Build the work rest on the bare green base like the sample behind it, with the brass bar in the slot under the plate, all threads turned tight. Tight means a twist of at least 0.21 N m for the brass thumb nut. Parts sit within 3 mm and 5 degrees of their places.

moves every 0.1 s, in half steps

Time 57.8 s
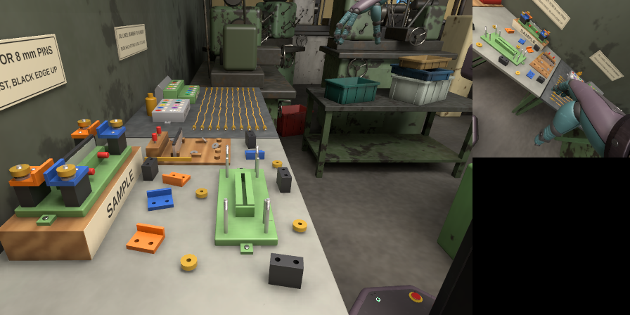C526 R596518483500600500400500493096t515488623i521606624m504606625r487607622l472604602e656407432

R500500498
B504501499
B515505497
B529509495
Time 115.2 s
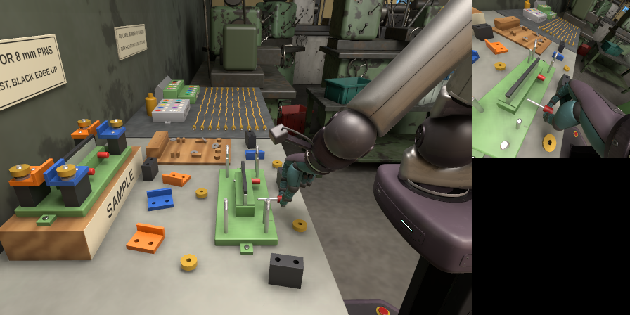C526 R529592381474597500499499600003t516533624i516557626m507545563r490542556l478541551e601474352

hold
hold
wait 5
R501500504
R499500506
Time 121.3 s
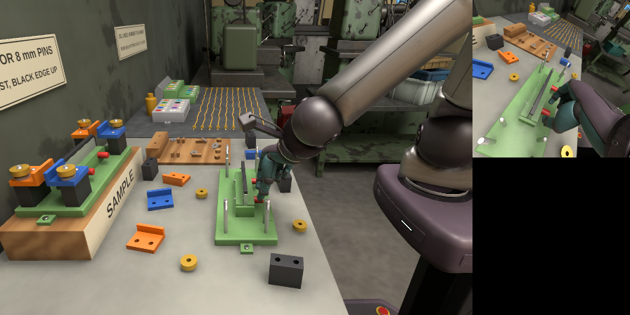C526 R517586382474597500499500600016t515525624i515569625m506543574r490540566l478539559e595475350

R506444503
R504460503
hold
hold
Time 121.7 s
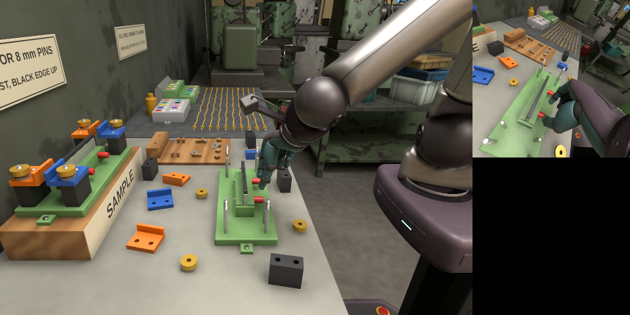C526 R517580382474597500499500600016t515525624i515569625m506543574r490540566l479539560e600472357

hold
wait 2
Rt500496501i500505501m500500504
Rt500485502i500515502m499504521
Rt500472501i503528501m498525543
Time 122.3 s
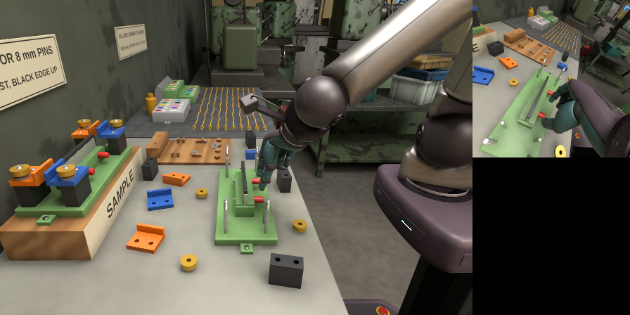C526 R517580382474597500499500600029t515517626i515578627m506544587r490540566l479539560e600472357

Rt500468498i506530498m499549546
Rt500476497i505521497m500558530
Ri506511497m502538509
Rm502521500
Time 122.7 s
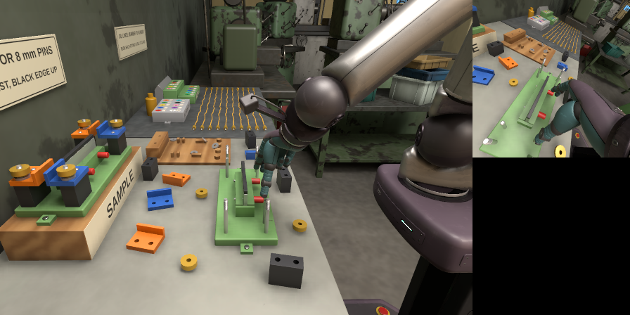C526 R517580382474597500499500600096t515489623i522604625m506601626r490540566l479539560e600472357

hold
R499496504t500505501i501495501m500494500
R493478507t500516501i500488500m500489499
R479462515501500496500m500489500
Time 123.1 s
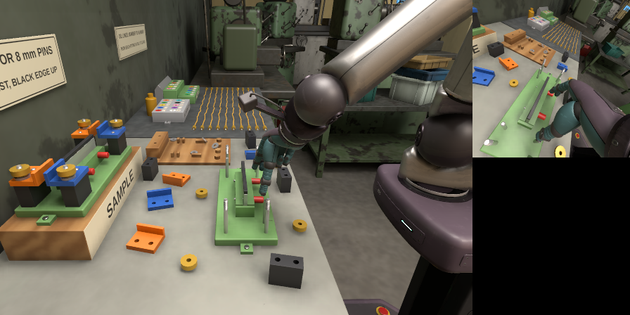C526 R516578382474597500499500600082t515498625i523594627m506596625r490540566l479539560e600472358

R444456532499502492500t500512500m500489500
R407462552500504490500t500504500m500495500
R376478569498504488500t500502500i501496500m500495500
R357492583500504486500t500504500i500497501m500500499
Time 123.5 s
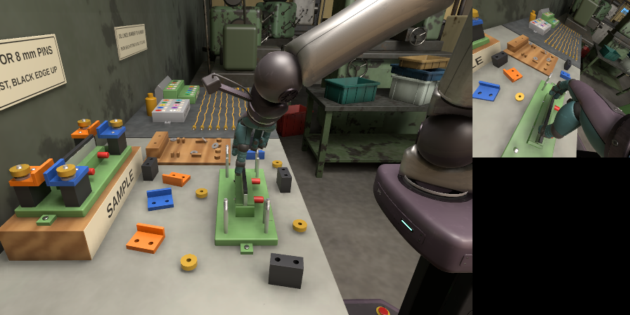C526 R502573390480598500501500600069t515506624i524590625m506589625r490540566l479539560e592474354

R348504587500504486500t500509500i500495501m500498500r500500498l500500498
R346510589500504486500t500502500i500498500r500501500l500499500
R346512589498504488500t500498500r500500501
R348512591498504488500t500495500r500500501l500500501
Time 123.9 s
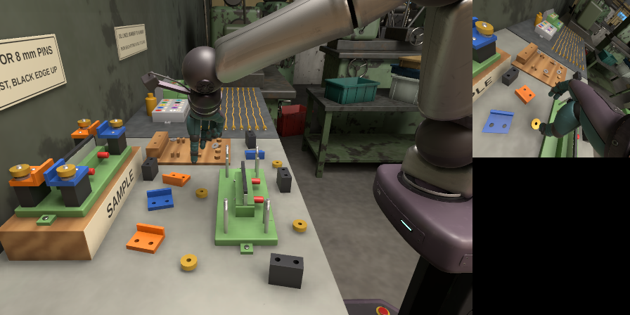C526 R477574404489599500503500600064t515508624i524587625m506588625r490540566l479539559e566486352

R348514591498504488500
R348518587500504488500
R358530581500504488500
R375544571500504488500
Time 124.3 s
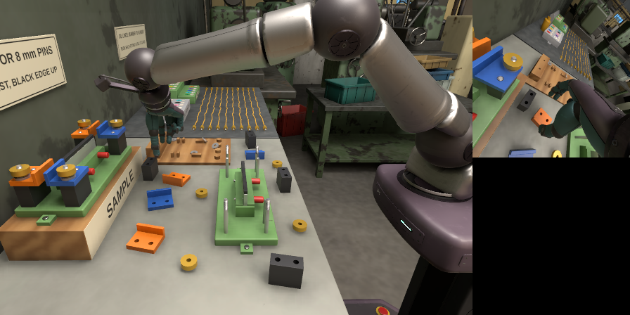C526 R453577418497600500506500600066t515506624i524587625m506588625r490540566l479539560e542504363

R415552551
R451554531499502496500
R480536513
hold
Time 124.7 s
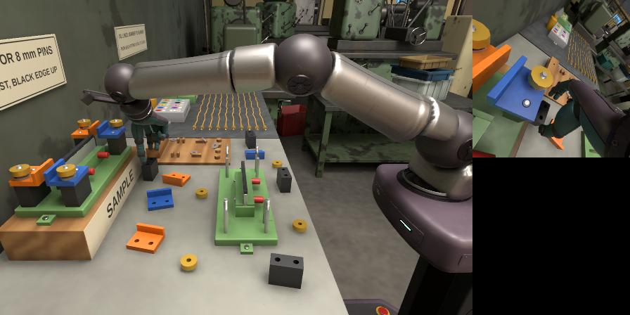C526 R444585423500600500507500600066t515506624i524587625m506588625r490540566l479539560e531520372

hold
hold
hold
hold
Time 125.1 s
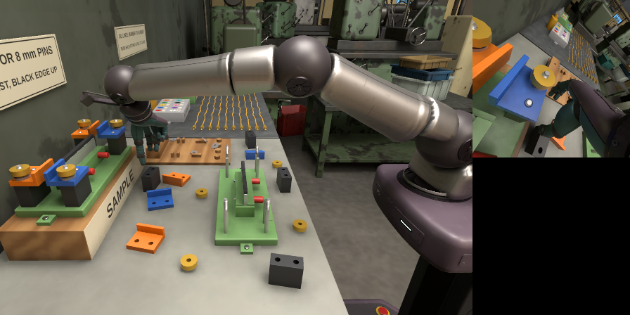C526 R444586423500600500507500600066t515506624i524587625m506588625r490540566l479539560e530521373

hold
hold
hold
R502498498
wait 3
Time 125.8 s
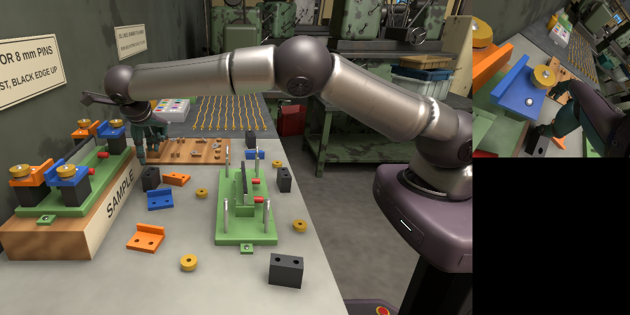C526 R444586423500600500507500600066t515506624i524587625m506588625r490540566l479539560e530521372

hold
R505490497
R508480487500502500500
R514478464500506500500
R522484441500510500500
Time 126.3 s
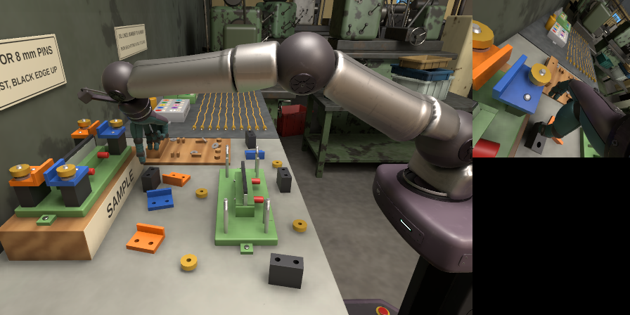C526 R445583420500600500509500600066t515506624i524587625m506588625r490540566l479539560e531519371

R524492429500510500500
R525500431500510500500
R520510451500508500500
R513518472
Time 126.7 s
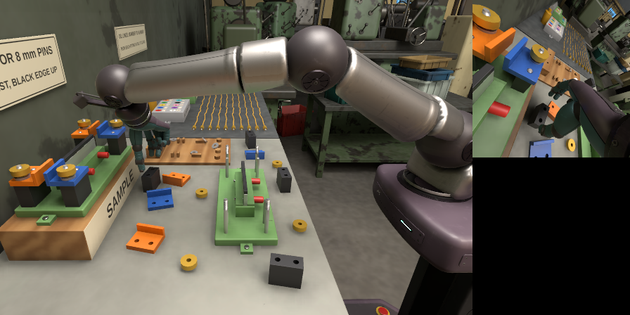C526 R449584409500600500514500599066t515506624i524587625m506588625r490540566l479539560e533517364

R506516487
hold
hold
hold
hold
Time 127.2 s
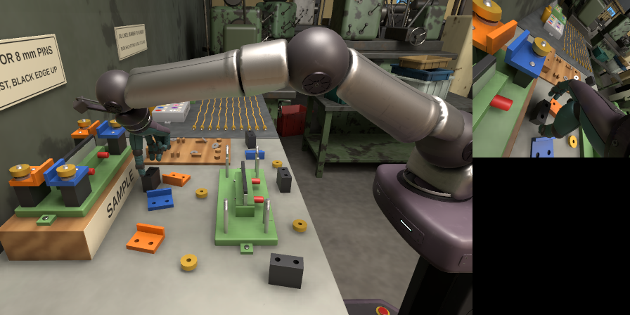C526 R449585408500600500515500599066t515506624i524587625m506588625r490540566l479539560e533517363

R502518502
R502536502
R502546502
R502542500
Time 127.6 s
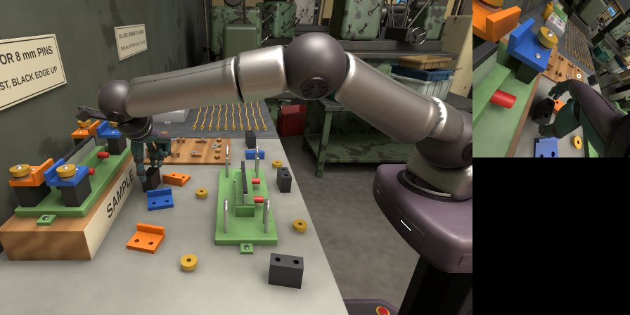C526 R449591408500600500515500599066t515506624i524587625m506588625r490540566l479539560e533519363

R502526500500500500500
R504514501
hold
hold
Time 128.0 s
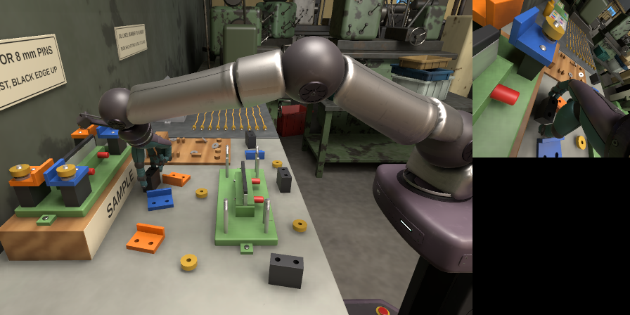C526 R449594408500600500515500599066t515506624i524587625m506588625r490540566l479539560e532520362

hold
Rt500505500i500495500m500495500
hold
Ri500495500m500495500
Rt500504500i500495500m500495500
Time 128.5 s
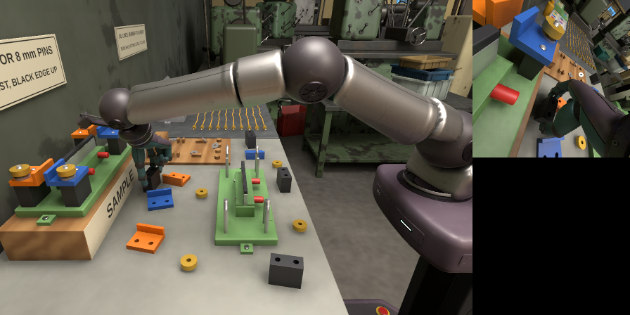C526 R449594408500600500515500599056t515511624i524582625m506582625r490540566l479539560e532520362

Rt500504500i500495500m500495500
Rt500504500i500499500m500495500
Rt500504500i500501500m500501500
Rt500505500i500497500m500498500r500500499
Rt501512499i499493500m500494499r500500497l500500497
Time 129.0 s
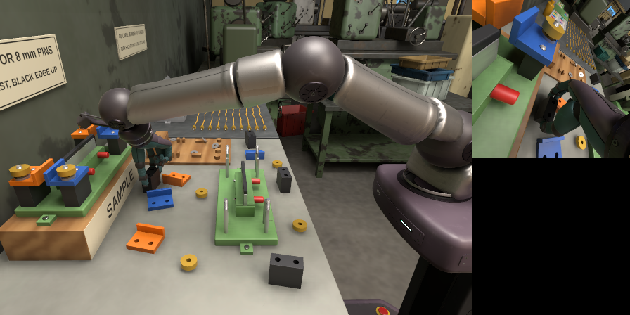C526 R449594408500600500515500599051t515514625i524580625m506580626r490540566l479539559e532520362

Rt501517498i499490499m500490498l501500497
R502496502r500500497
R502478502t501518497i499490499m500490498r500500497l501501498
R502452500r500500497l501500498
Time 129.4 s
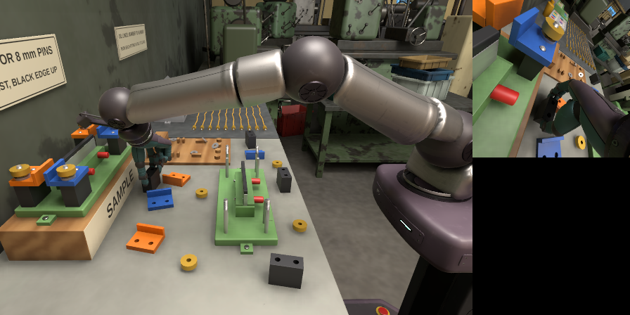C526 R449593408500600500515500599049t515515625i523579626m506579625r490540562l479540556e532520363

R504412499500498500500r500500497l500500498
R511380496500496500500r500500497l500500498
R531358483500494500500
R556358468500492500500r500501497l500501498
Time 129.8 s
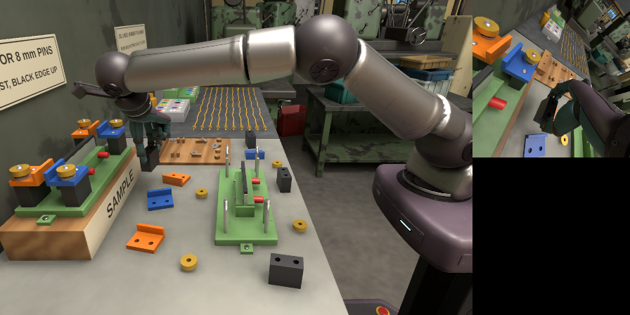C526 R451575407500600500513500599049t515515625i523579626m506579626r491540559l479540554e536513363

R587382447500492500500
R612412433500492500500
R630448420500492500500r499501499l500501499
R639470417500494500500
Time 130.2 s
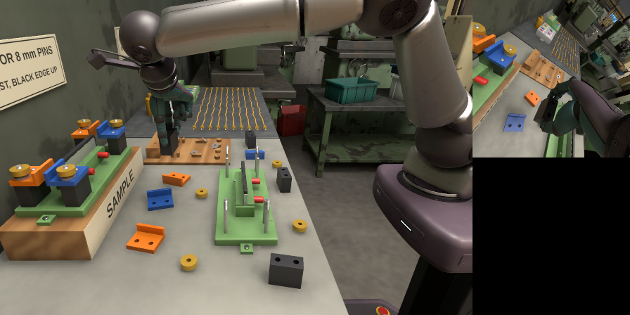C526 R468561395500600500508500600049t515515625i523579626m506579626r490541557l478541552e553495354

R643484414500494500500
R643490414500494498500r500501499l500501499
R644492412500494498500
R643492414500494498500
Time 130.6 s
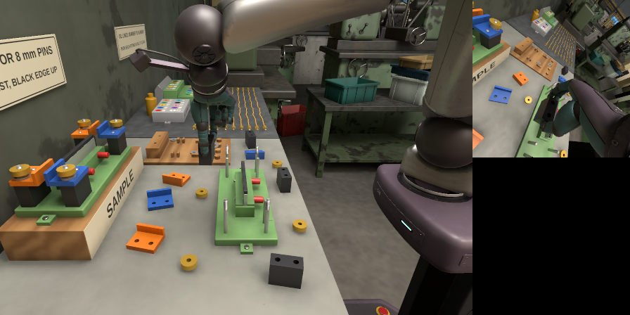C526 R491559381499600500505500600049t515515625i523579626m506579626r490542556l478542551e575482350

R643496414498492500500
R641504415498492498500
R623518426
R599534441500496498500
